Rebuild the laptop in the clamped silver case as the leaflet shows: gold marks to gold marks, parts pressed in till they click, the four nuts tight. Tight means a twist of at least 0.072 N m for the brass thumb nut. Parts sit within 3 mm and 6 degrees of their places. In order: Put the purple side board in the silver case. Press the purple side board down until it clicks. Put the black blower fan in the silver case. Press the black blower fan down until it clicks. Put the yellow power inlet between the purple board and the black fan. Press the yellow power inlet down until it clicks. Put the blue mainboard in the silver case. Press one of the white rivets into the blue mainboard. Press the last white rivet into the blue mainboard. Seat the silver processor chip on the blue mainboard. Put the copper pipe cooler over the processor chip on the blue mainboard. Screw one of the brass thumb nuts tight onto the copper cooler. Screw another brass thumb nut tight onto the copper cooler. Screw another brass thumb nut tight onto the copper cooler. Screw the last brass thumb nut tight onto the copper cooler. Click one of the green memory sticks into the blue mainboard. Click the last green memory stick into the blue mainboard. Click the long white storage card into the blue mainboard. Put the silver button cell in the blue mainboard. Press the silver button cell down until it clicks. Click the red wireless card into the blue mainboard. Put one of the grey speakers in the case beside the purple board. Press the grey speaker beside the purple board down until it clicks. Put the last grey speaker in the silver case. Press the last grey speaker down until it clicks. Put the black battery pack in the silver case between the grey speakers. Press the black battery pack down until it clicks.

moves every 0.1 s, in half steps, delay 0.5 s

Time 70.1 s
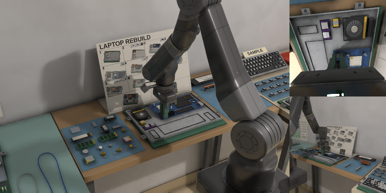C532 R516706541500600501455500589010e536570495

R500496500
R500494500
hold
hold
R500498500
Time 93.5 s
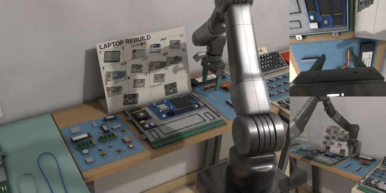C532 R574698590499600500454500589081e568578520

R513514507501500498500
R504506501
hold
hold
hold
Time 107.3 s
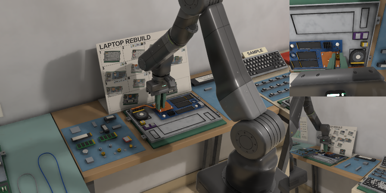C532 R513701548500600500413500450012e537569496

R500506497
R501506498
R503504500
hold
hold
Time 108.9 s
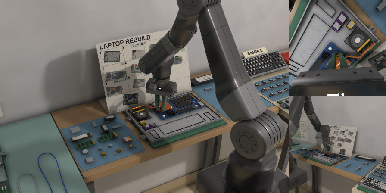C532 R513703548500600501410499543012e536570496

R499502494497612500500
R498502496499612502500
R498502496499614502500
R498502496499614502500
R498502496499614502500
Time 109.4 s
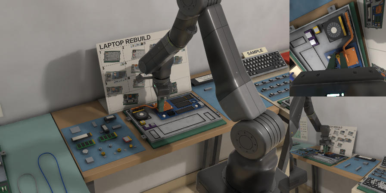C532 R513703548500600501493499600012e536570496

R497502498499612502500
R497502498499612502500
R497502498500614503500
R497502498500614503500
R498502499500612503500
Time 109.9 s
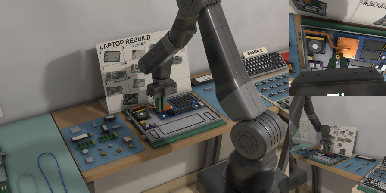C532 R513703548500600501583499555012e536571496

R498502499499612502500
R498502499499614502500
R498502499500614503500
R498502499500614503500
R500502500500612503500
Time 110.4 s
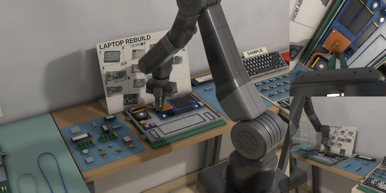C532 R513703548500600500589500455012e536571497

R500502500500612500500
R500502500500606500500
R500502500502568501500
hold
hold
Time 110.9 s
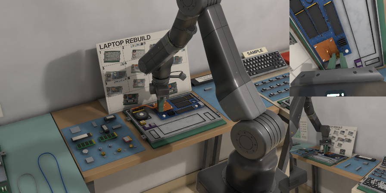C532 R513703548500600500515500401012e536571497

hold
R500502500500500500510
R500502500500500500507
hold
hold
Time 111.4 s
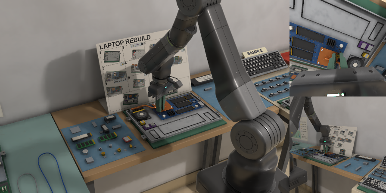C532 R513703548500600501438500421012e536571497

R501498498500474500500
R501498498500426500500
R501498498502394501500
R500498500502384501500
R500498497500382500500
R500498497500382500500
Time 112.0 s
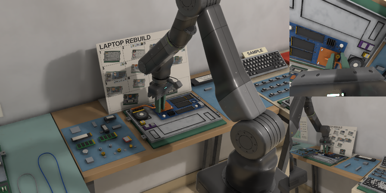C532 R513704548500600500438500421019e536571497

R501498498500382500500
R501498498501382498500
R501498498501382498500
R500498497500382500500
R501498498500382500500
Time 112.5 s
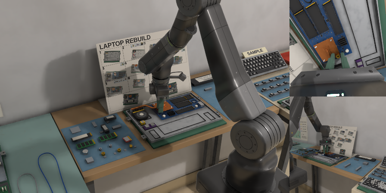C532 R512703548499600501514501401019e536571497

R501498498500382500500
R502498497500382500500
R502500497500382500500
R501500498503382500500
R501498498503382500500
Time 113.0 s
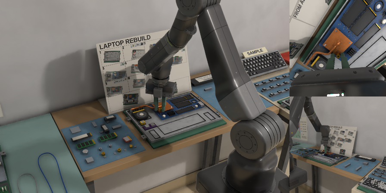C532 R512703548500600500598500479019e536571497

R504498498500382500500
R504498498500382500500
R503498500501382498500
R503498500501382498500
R503498500500382500500
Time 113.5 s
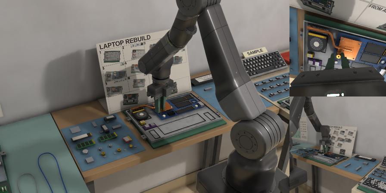C532 R512703548499600500562500579019e536571496

R502498501500382500500
R502498501502382501500
R500500500502382501500
R501498498501382498500
R500498500501382498500
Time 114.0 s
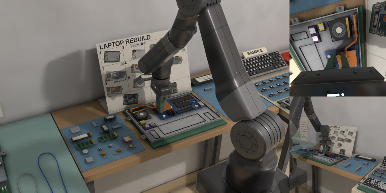C532 R513703548500600500467500594019e536571496

R502498501500402500481
R503500500500436500500
R501498498500492500500
R501498498500558500500
R501498498499600502500
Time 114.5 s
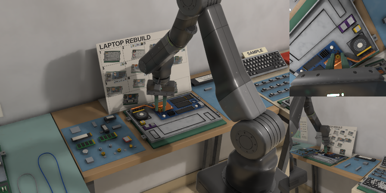C532 R513703548500600500400500501019e536571496

R502498497500612503500
R502498497500612500500
R502498497500612500500
R501498496500612500500
R501498496499610502500
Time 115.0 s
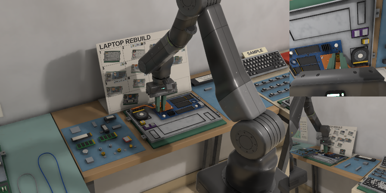C532 R513703548500600500404500471012e536571497

R501498496497610500500
R501498496497612500500
R501498496499612502500
R499498494499612502500
R499498494497612500500
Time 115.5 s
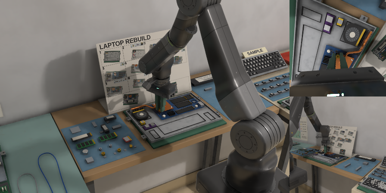C532 R513703548500600501428499569012e536570496

R498498496497612500500
R498498496499612502500
R498498496499612502500
R498498496499612502500
R497498498499612502500
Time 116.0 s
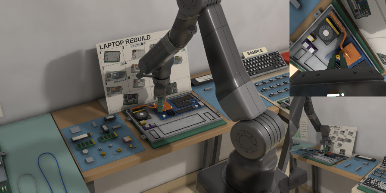C532 R513703548499600501524499597012e536570496

R497498498499612502500
R497498498499612502500
R497498498499612502500
R498498499500612503500
R498498499500612503500
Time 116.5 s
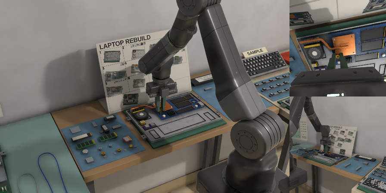C532 R513703548500600501596500526012e536571496

R498498499500612503500
R498498499500612503500
R498498499500612503500
R500498500499612502500
R500498500499610502500
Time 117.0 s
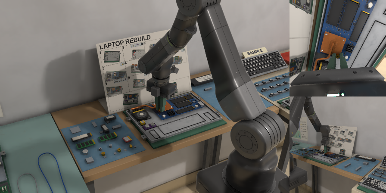C532 R513703548500600500570500429012e536571497

R500498500502586501500
R500498500502542501500
hold
hold
R500498500500500500510
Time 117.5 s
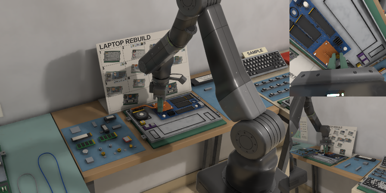C532 R513703548500600500473500404012e536571497

R500498500500500500507
hold
hold
hold
hold
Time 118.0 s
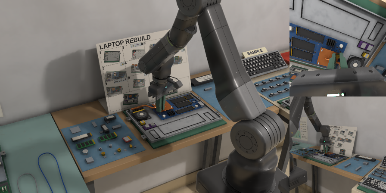C532 R513703548500600500438500422012e536571497

R501498498500490500500
R501498498500450500500
R501500498502406501500
R501500498502386501500
R501498498500382500500
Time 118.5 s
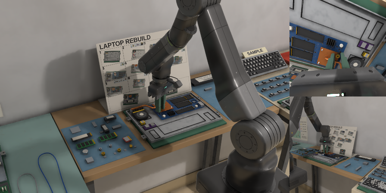C532 R513703548500600500438500422019e536571497

R498498499501382498500
R498498499500382500500
R500498497500382500500
R501500498500382500500
R502500497500382500500
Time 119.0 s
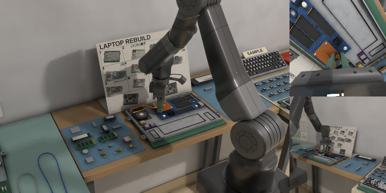C532 R513703548499600500492500400019e536571497

R501498498500382500500
R501498498500382500500
R502498497502382501500
R502500497502382501500
R502498497501382498500
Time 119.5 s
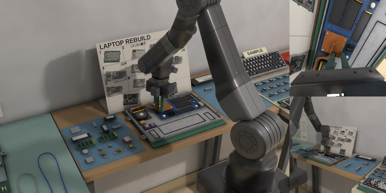C532 R512703548500600500586500449019e536571497

R501498498501382498500
R503498500500382500500
R503498500500382500500
R503500500500382500500
R503500500502382501500
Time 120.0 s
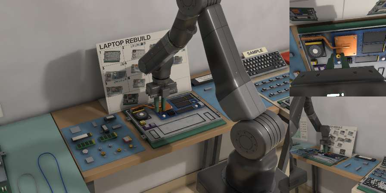C532 R512703548499600500584501554019e536571497

R503498500502382501500
R501498498501382498500
R501498498501382498500
R502498501500382500500
R502498501502382501500
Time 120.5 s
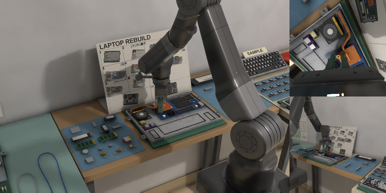C532 R513703548500600500500500600019e536571497

R502500501502382501500
R501500498500388500481
R501498498500418500500
R501498498500460500500
R501498498500526500500
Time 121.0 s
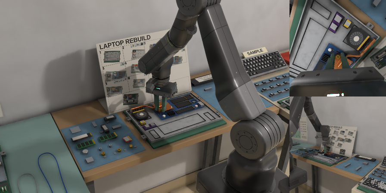C532 R513703548500600500406500533019e536571497

R501500498500582500500
R501500498500608500500
R502500497500612500500
R502500497499612502500
R502500497499612502500
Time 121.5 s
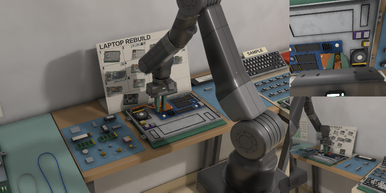C532 R513703548500600500411500454013e536571497

R501500496500612500500
R501500496500612500500
R501500496499612502500
R501500496499612502500
R501500496497612500500
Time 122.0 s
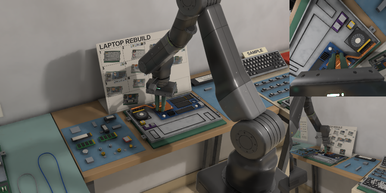C532 R513703548500600500410500543012e536571497

R499500494497612500500
R498500496499612502500
R498500496499612502500
R498500496499612502500
R498500496499612502500
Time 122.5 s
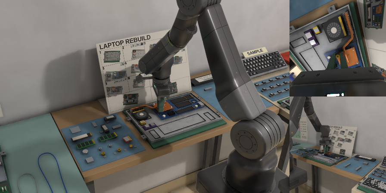C532 R513703548500600501483499598012e536571496

R498500496499612502500
R497500498499612502500
R497500498499612502500
R497500498499612502500
R497500498500612503500
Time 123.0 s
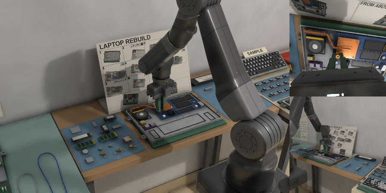C532 R513703548500600501583500555012e536571497

R498500499500612503500
R498500499500610503500
R498500499500610503500
R498500499500612503500
R498500499499612502500
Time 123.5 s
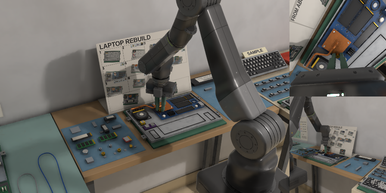C532 R513703548501600500589500454012e536571497

R500498500499612502500
R500498500502604501500
R500498500502566501500
hold
R500498500500504500500
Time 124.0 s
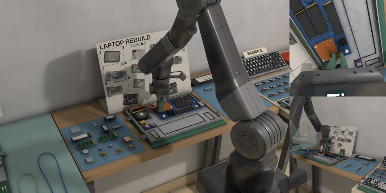C532 R513703548500600500505500400012e536571497

hold
hold
R500498500502498501510
R500498500502498501507
hold
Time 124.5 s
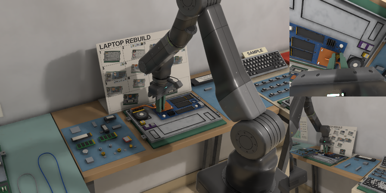C532 R513703548500600500438500422012e536571497

hold
hold
hold
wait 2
R501500498500492500500
R501500498500450500500
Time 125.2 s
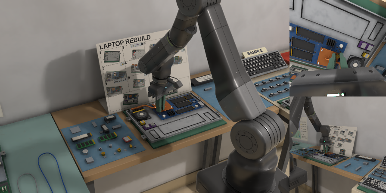C532 R513703548500600500438500422012e536571497

R501498498500406500500
R501498498500386500500
R501498498500382500500
R501500498500382500500
R498500499500382500500
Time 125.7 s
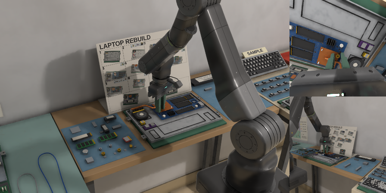C532 R513703548500600501440500420019e536571497

R498498499500382500500
R500498497502382501500
R502498497502382501500
R502498497501382498500
R501498498501382498500
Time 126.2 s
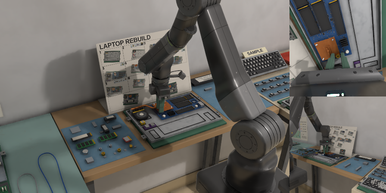C532 R513703548500600500536500407019e536571497

R501500498500382500500
R502500497500382500500
R502498497500382500500
R501498498500382500500
R503498500501382498500
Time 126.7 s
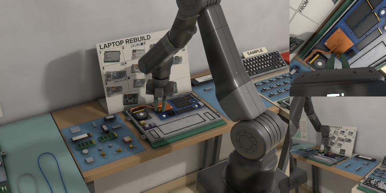C532 R512703548500600500600500491019e536571497

R503500500503382500500
R503498500500382500500
R503498500500382500500
R503498500500382500500
R503498500500382500500
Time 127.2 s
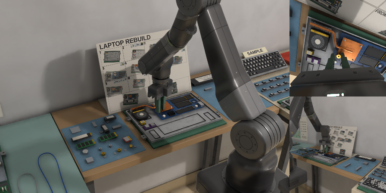C532 R512703548500600500552500585019e536571497

R503498500502382501500
R501500498502382501500
R500500500501382498500
R502500501501382498500
R502498501500388500480
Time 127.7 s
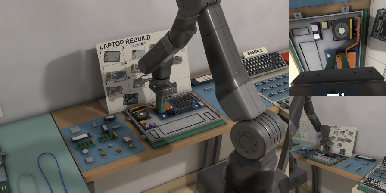C532 R513703548500600500456500590019e536571497

R501498498500418500500
R501498498502460501500
R501498498502526501500
R501498498499584502500
R502498497499608502500
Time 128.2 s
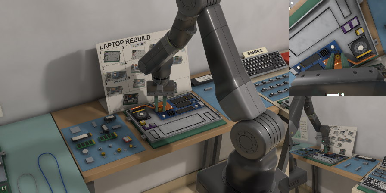C532 R513703548500600500401500489019e536571497

R502498497500612500500
R502498497500612500500
R501498496499612502500
R501498496499612502500
R501498496499612502500
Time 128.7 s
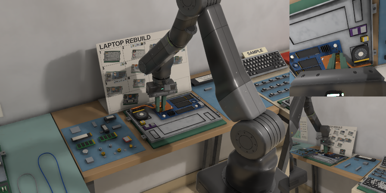C532 R513703548500600501402500481012e536571497

R501498496497612500500
R499498494497612500500
R499498494499612502500
R498498496499612502500
R498498496497612500500
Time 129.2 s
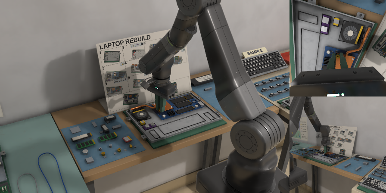C532 R513703548500600501428499569012e536571497

R498498496497612500500
R498498496499612502500
R498498496499612502500
R497498498499612502500
R497498498499612502500
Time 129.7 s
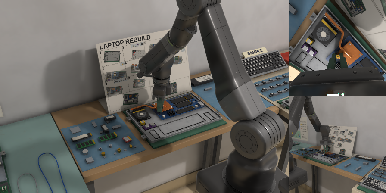C532 R513703548500600501535499594012e536571497

R497498498499612502500
R497498498499610502500
R498498499500610503500
R498498499500612503500
R498498499500612500500
